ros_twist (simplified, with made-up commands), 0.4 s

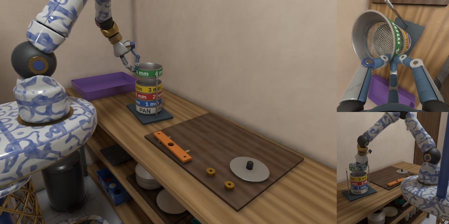R 536 151 248, 43 -26 -87, -77 40 -50, 4, tips 0 -12 147, 6 6 145, -7 6 145. Base. Camera -156 -725 553, 66 61 -43, 69 -72 3

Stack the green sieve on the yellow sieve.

twist: {linear: {x: 0.001, y: 0.001, z: -0.021}, angular: {x: 0.00, y: 0.00, z: 0.00}}
gripper: {position: 0.000}
thumb: {thumb_x: 0.000, thumb_y: 0.000, thumb_z: 0.000}
index: {index_x: 0.000, index_y: 0.000, index_z: 0.000}
middle: {middle_x: 0.000, middle_y: 0.000, middle_z: 0.000}
cmd_vel: {linear: {x: 0.000, y: 0.000}, angular: {z: 0.000}}
